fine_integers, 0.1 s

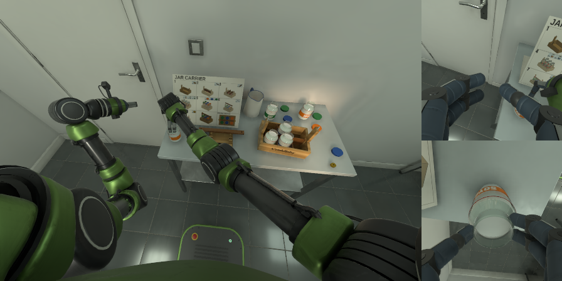R 639 281 120, -4 13 -99, -97 -26 0, 42, tips 0 -29 144, 12 30 146, -12 30 146. L 563 418 330, 74 20 -64, 26 -97 0, 18, tips 0 18 145, 12 -17 147, -12 -17 147. Base. Head 6 55. Camera 106 11 788, 56 6 -83, 10 -99 0
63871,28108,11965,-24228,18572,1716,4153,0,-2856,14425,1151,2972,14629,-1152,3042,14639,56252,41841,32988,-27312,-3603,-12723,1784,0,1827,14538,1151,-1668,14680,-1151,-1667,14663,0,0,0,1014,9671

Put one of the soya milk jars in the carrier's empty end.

65501,25816,14415,-23507,19024,1940,2692,0,353,13051,1152,161,13722,-1151,138,13639,56227,41840,33007,-27310,-3605,-12733,1784,0,1832,14535,1151,-1668,14676,-1152,-1658,14660,-3,10,5,1014,9671
